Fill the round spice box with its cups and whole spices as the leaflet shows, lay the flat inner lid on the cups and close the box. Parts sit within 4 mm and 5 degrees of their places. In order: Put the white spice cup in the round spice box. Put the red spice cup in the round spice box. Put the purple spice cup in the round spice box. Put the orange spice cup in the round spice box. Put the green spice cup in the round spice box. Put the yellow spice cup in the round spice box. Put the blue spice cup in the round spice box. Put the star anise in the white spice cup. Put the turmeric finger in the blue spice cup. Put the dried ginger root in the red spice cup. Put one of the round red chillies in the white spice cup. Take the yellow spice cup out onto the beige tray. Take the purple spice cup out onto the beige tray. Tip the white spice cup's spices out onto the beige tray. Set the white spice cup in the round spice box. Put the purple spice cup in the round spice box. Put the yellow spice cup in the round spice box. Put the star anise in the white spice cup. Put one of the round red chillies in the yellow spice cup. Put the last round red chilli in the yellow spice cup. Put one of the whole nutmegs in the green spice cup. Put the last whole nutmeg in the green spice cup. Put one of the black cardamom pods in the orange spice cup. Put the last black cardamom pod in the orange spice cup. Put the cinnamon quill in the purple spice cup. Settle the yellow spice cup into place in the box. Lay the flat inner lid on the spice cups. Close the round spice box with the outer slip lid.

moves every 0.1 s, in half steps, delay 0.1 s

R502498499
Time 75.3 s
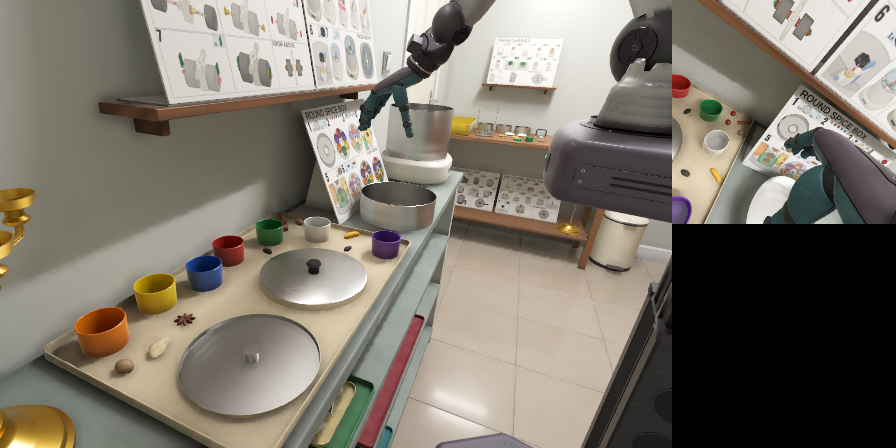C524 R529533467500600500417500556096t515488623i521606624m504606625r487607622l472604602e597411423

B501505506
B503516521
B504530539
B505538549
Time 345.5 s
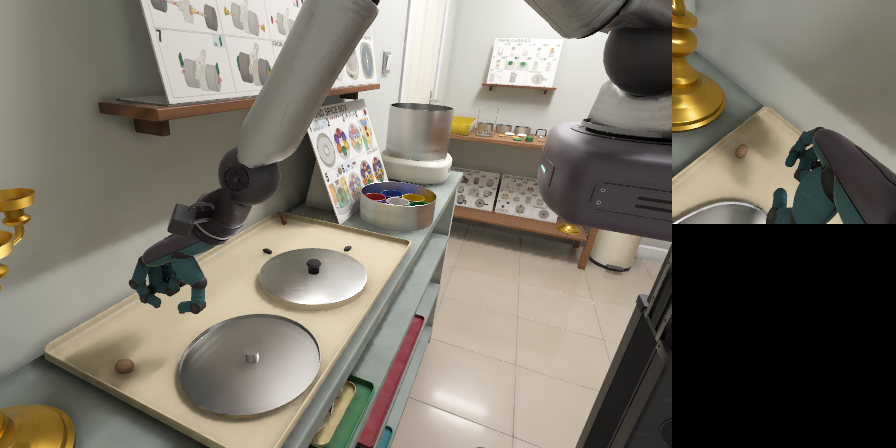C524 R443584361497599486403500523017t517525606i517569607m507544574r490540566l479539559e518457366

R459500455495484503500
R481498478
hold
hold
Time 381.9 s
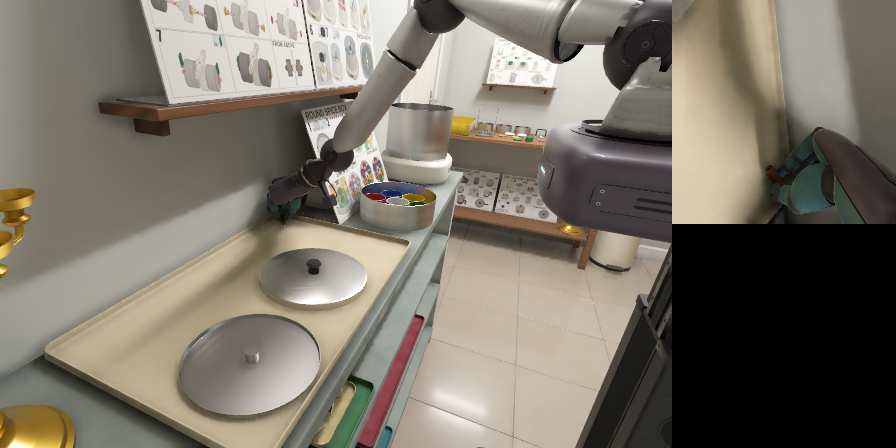C524 R470593478488585552403500477001t515535625i515559627m507544575r490540566l478539559e547473444

R504498498t501509497
R505488497t501511497i502489497m500500497r500500497
R508482494500506500500t501510497m500500497r500500497l501500498
R512482488500514500500t501507498i501492498m500500497l500500498
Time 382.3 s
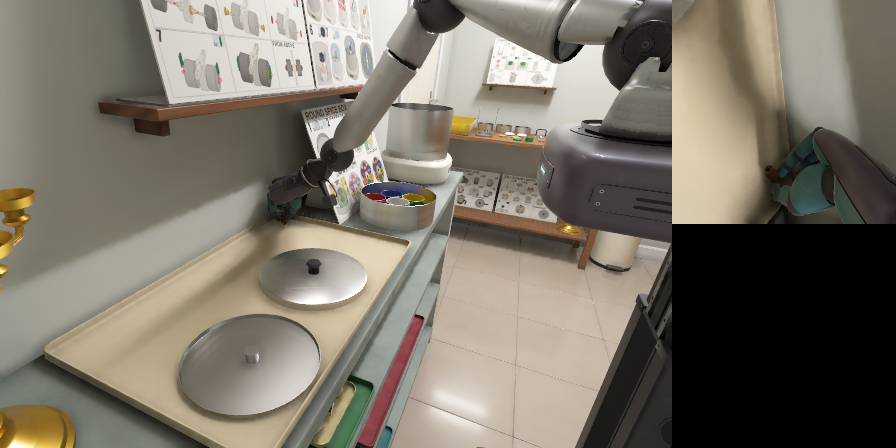C524 R470593478488585552403500477000t515536625i516558626m507544572r490540563l479539557e547473444

R520490477500526500500m500500497r500501498l500501498
R533502467500536500500
R549502462500544500500
R566498456500548500500e433466408
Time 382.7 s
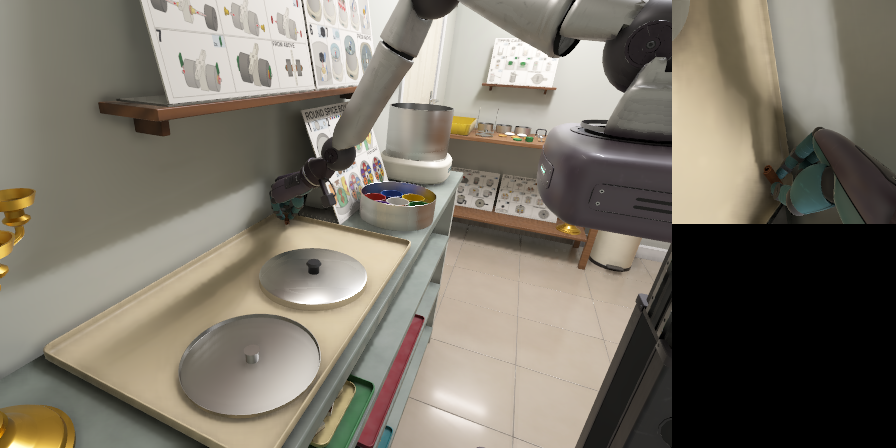C524 R473592475494585552401500488000t515536625i516557626m507544568r490541560l479540555e540468437

R584484452502550499500e447458410
R602472448502550499500t501508498
R610464447502550499500t501509498i501492498m500500499r500501499
R613460445502550499500i501491497m500500498l500501499
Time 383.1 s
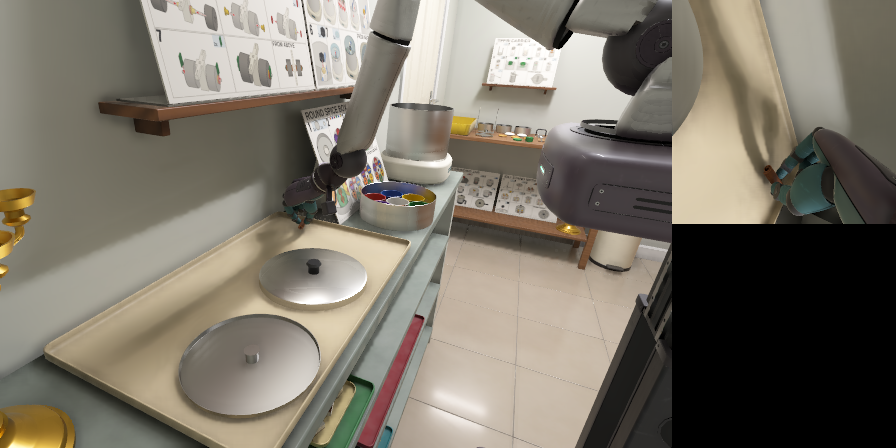C524 R485590468508585552401500515000t515536625i516557626m507544568r490541560l479540554e531461423

R604462449502546499500t501509497i501490497r500501498
R587468455501540497500m500500498l500501498
R563476469501528497500t501509497r499500498
hold
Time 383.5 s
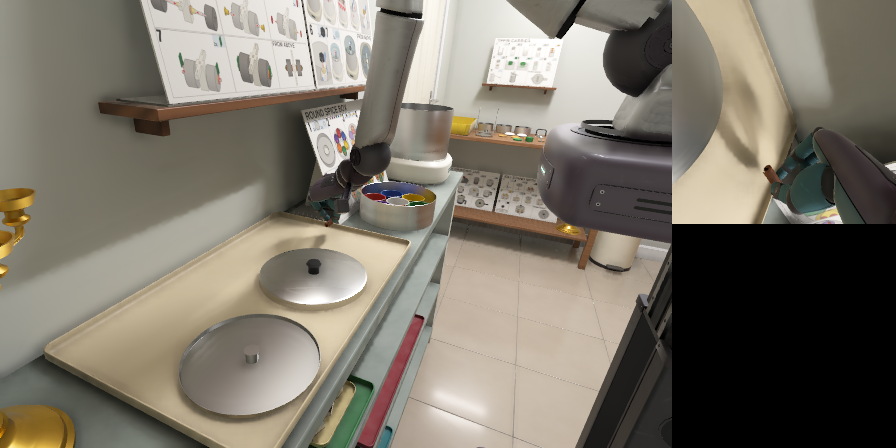C524 R502584459520585548408499540000t515537625i516557626m507544566r490542559l478541553e528453412

R516494492
R505498497t501507498i501493498
Rt501506498i501494498m500500501r500500501l501499501
Rm500500502r500500502l501499502
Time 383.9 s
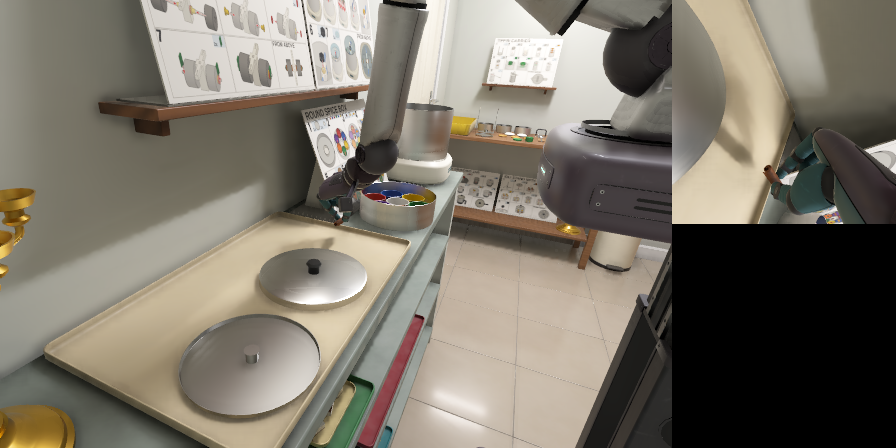C524 R507583457524585547411500546000t515537625i516557626m507544565r490542558l478541552e528451409

R503498503500502500500
R515492517500508500500t501507498
R530484537500516500500
R548474561500526500500
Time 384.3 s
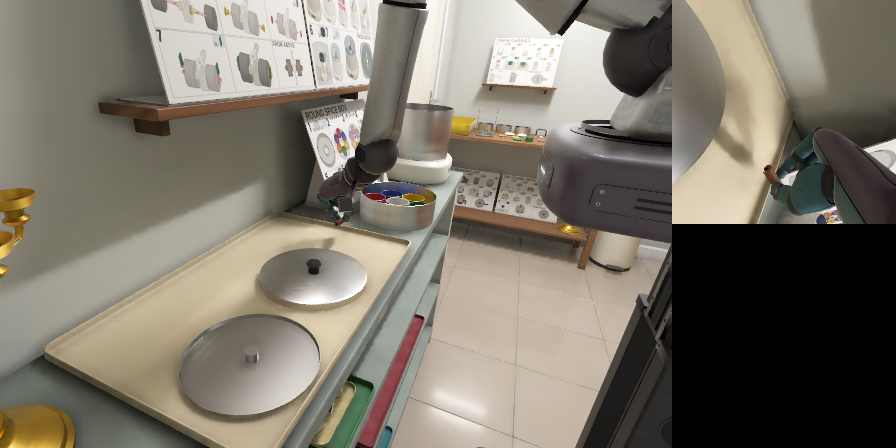C524 R507583457525585547412500547000t516536625i516557626m507544567r490542560l479540554e528450409

R564466581500534500500e524478524
R573462592500540500500
R578462596500542500500
R580470595500542500500
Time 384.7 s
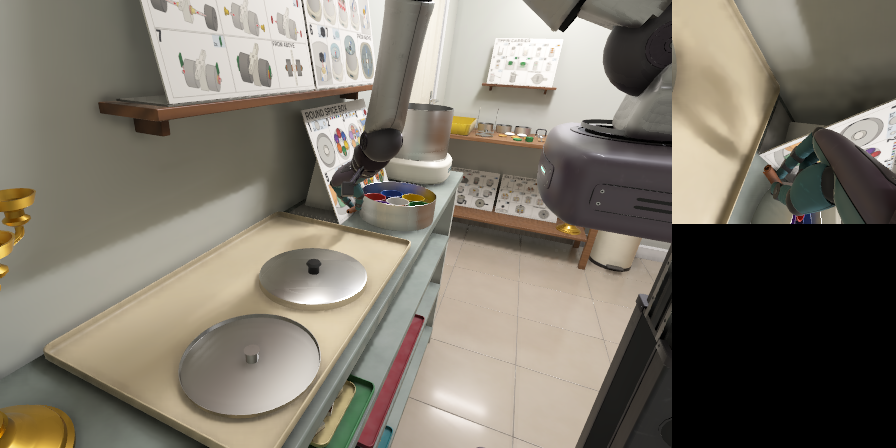C524 R516578468533585542421500561000t516536625i516557626m507544567r490542560l479540554e531447412

R576476593500540500500
R567484582500534500500
R554490565500526500500
R534494539
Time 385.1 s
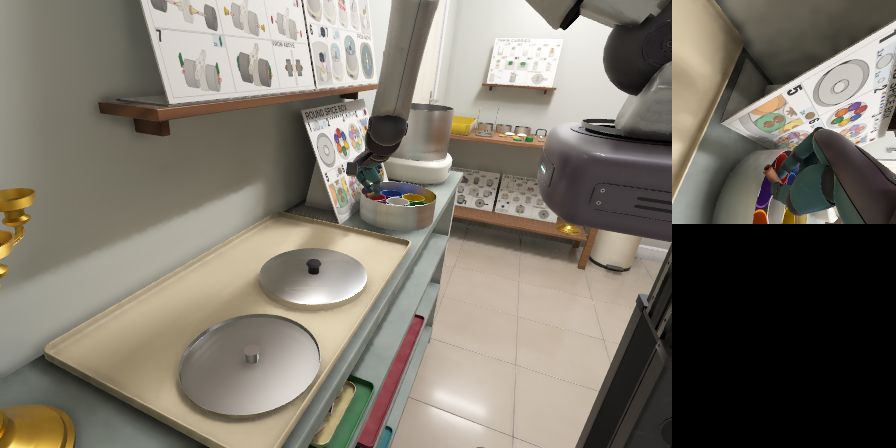C524 R529574483541585533437501578000t516536625i516557626m507544567r490542560l479540554e534446415

R517498518502508499500
R507498506
hold
hold
